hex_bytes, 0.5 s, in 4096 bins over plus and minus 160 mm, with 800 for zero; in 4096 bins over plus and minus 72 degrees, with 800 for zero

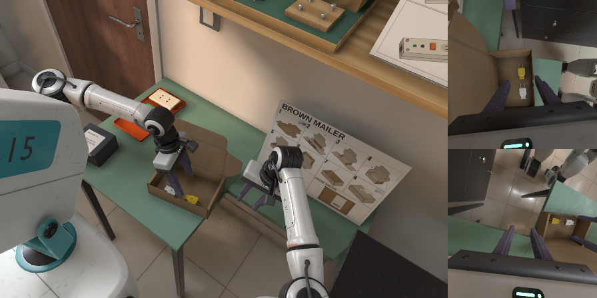R 149 819 444, -19 98 8, -90 -21 39, 44. L -50 841 513, 24 97 -10, -32 -2 -95, 68. Base. Camera 955, 7 79 61, 100 -9 0

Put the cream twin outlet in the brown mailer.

800800800800800800A7F1D16F86298F186E5EC00C800800800
